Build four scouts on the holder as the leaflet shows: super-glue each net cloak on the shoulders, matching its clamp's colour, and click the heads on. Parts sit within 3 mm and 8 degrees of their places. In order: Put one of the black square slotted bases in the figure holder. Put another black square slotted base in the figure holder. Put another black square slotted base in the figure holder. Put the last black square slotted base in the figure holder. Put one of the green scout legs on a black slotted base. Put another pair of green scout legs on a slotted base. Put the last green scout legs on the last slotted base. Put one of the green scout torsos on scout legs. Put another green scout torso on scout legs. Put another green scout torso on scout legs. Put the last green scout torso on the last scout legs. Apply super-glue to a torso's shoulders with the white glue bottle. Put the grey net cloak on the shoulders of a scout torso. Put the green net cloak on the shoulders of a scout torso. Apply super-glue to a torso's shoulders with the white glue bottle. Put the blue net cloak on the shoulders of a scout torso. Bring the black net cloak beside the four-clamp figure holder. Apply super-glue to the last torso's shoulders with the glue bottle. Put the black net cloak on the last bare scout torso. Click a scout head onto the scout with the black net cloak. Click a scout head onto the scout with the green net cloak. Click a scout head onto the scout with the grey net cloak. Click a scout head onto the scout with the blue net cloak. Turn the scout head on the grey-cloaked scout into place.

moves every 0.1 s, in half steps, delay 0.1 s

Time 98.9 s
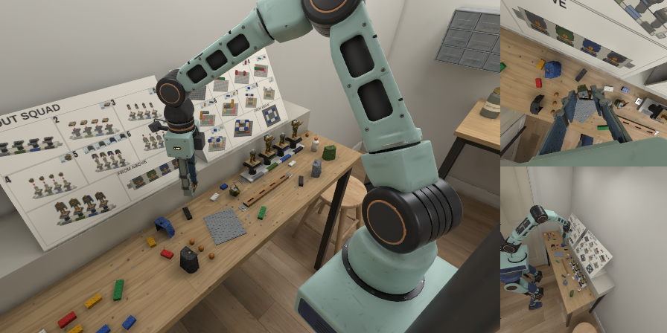C538 R459628391499600500513501599035e531515372

R582476589501538498500
R580476588501538498500e550490505
R582476589500536497500
R584474590498538499500
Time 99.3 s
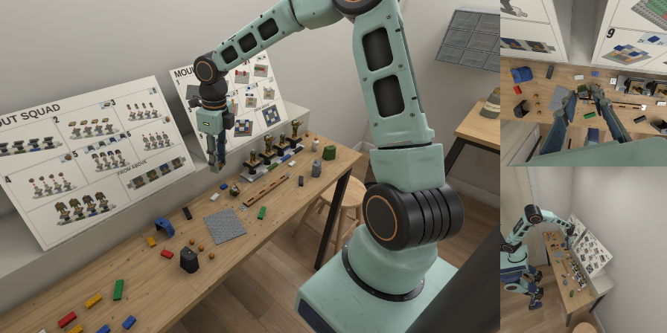C538 R477623410500600500541500591035e543511372

R580476588500538500500
R580478588501534498500
R573484580501528498500
R560498564501520498500
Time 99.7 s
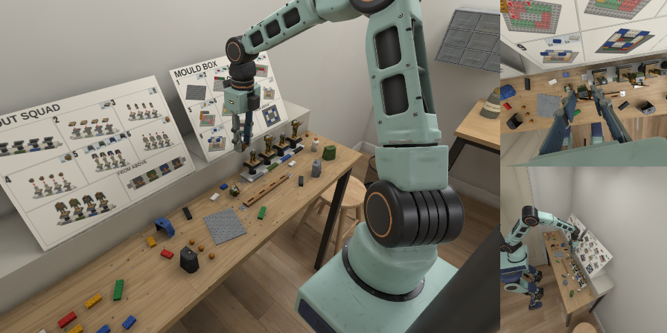C538 R495618429500600499564500577035e552510373

R539512542
R518512520
hold
hold
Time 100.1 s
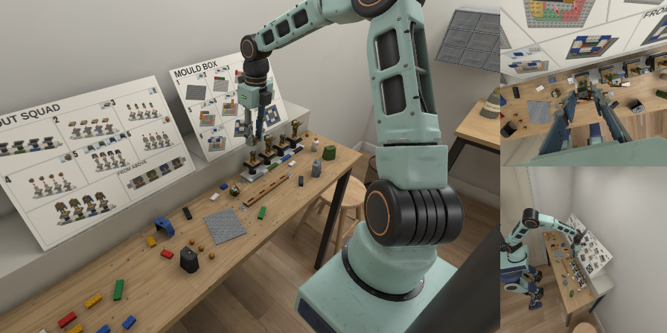C538 R502619436500600499568500573035e554512376

hold
R500512500
R498522499
R498524499
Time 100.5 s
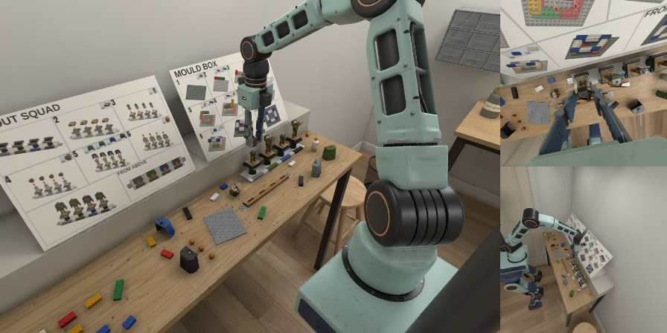C538 R503620436501600500568500573035e554512377

R500520500
R500514500
R500512500
R500514500
